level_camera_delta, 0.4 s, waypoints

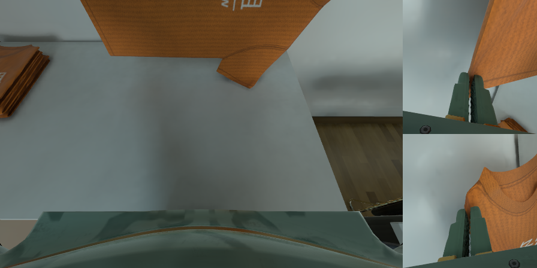R 310 7 517, 0 62 78, 1 78 -62, 4. L -315 9 524, -1 63 78, 0 78 -63, 5. Base. Head 0 63. Camera 472, 0 89 45, 100 0 0

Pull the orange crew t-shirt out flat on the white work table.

R500450504511501500502 L500450504511500500501 B500500500
